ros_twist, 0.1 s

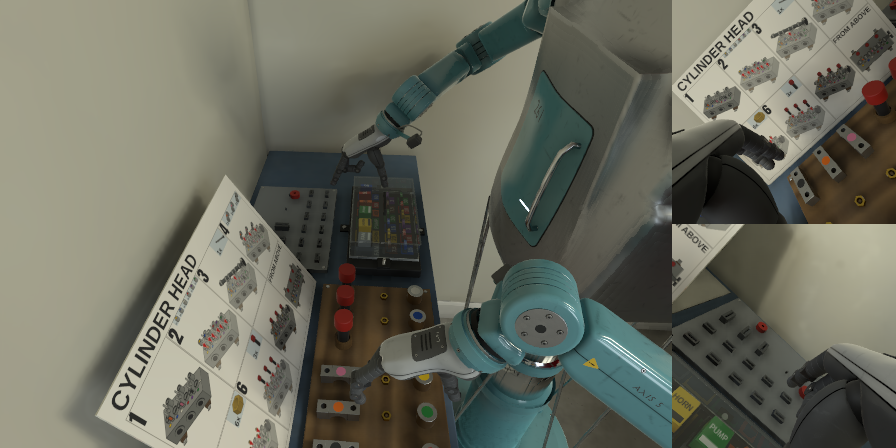R 386 -245 112, 0 1 -100, 100 1 0, 72, tips 16 -12 123, 16 105 124, 6 43 75. L 306 274 147, -3 0 -100, -100 0 3, 96, tips 15 12 123, 21 -106 124, 4 -106 125. Base. Camera 374 547 647, 6 -76 -64, -100 -8 0

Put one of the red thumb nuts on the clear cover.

right_twist: {linear: {x: 0.097, y: -0.046, z: -0.024}, angular: {x: 0.13, y: -0.03, z: 0.00}}
right_gripper: {position: 0.055}
right_thumb: {thumb_x: 0.000, thumb_y: 0.059, thumb_z: 0.001}
right_index: {index_x: -0.001, index_y: -0.052, index_z: 0.006}
right_middle: {middle_x: 0.000, middle_y: 0.000, middle_z: 0.000}
left_twist: {linear: {x: 0.000, y: 0.000, z: 0.000}, angular: {x: 0.00, y: 0.00, z: 0.00}}
left_gripper: {position: 0.096}
left_thumb: {thumb_x: 0.000, thumb_y: 0.000, thumb_z: 0.000}
left_index: {index_x: 0.000, index_y: 0.000, index_z: 0.000}
left_middle: {middle_x: 0.000, middle_y: 0.000, middle_z: 0.000}
cmd_vel: {linear: {x: 0.000, y: 0.000}, angular: {z: 0.00}}
